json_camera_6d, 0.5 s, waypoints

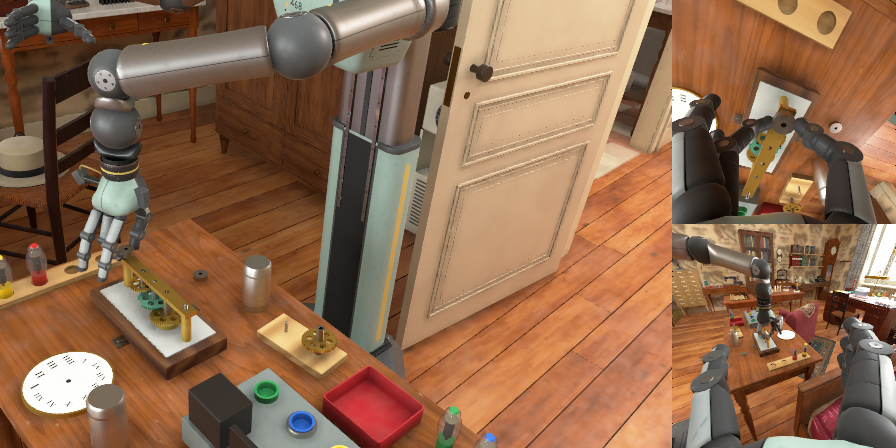R -577 -380 1331, 34 58 -74, -92 3 -39, 126, tips 0 -75 145, 23 74 147, 0 74 147, -23 74 147. L -367 41 1153, -10 84 53, 46 -43 78, 21, tips 0 20 144, 23 -77 145, 0 -19 146, -23 -80 144. Base. Camera 791, 10 -85 -52
{"right": {"position": [-0.577, -0.380, 1.331], "rotation": [0.205, -0.813, -0.545, -0.918, 0.034, -0.395], "gripper": 0.126, "thumb": [0.000, -0.075, 0.145], "index": [0.023, 0.074, 0.147], "middle": [0.000, 0.074, 0.147], "ring": [-0.023, 0.074, 0.147]}, "left": {"position": [-0.367, 0.041, 1.153], "rotation": [-0.882, -0.322, 0.344, 0.460, -0.429, 0.777], "gripper": 0.021, "thumb": [0.000, 0.020, 0.144], "index": [0.023, -0.077, 0.145], "middle": [0.000, -0.019, 0.146], "ring": [-0.023, -0.080, 0.144]}, "base": [0.000, 0.000, 0.000]}

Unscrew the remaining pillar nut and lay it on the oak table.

{"right": {"position": [-0.577, -0.380, 1.331], "rotation": [0.205, -0.813, -0.545, -0.918, 0.034, -0.395], "gripper": 0.126, "thumb": [0.000, -0.075, 0.145], "index": [0.023, 0.074, 0.147], "middle": [0.000, 0.074, 0.147], "ring": [-0.023, 0.074, 0.147]}, "left": {"position": [-0.367, 0.039, 1.153], "rotation": [-0.905, -0.298, 0.303, 0.413, -0.446, 0.794], "gripper": 0.030, "thumb": [0.000, 0.024, 0.144], "index": [0.023, -0.080, 0.144], "middle": [0.000, -0.023, 0.146], "ring": [-0.023, -0.083, 0.143]}, "base": [0.000, 0.000, 0.000]}
